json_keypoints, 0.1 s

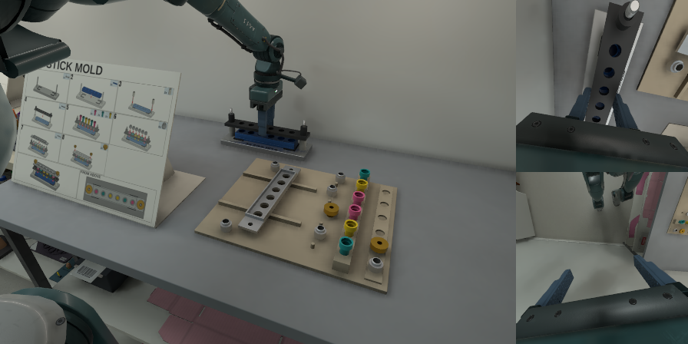R 317 -154 492, 0 0 -100, 0 100 0, 110. L 202 753 60, -1 1 -100, -33 -94 0, 40. Base. Camera 246 -42 425, -7 84 -54, 100 8 0
{"right": {"points": [317.0, -153.8, 612.3, 316.9, -218.6, 492.2, 316.9, -88.6, 492.4]}, "left": {"points": [203.3, 751.8, 179.9, 191.6, 724.3, 59.9, 211.4, 780.7, 59.9]}, "base": [0.0, 0.0, 0.000]}

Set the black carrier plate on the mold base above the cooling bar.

{"right": {"points": [316.9, -153.6, 612.3, 316.8, -218.4, 492.2, 316.9, -88.4, 492.4]}, "left": {"points": [203.2, 751.3, 175.4, 193.1, 728.1, 55.6, 208.8, 774.2, 55.2]}, "base": [-0.1, 0.0, 0.000]}
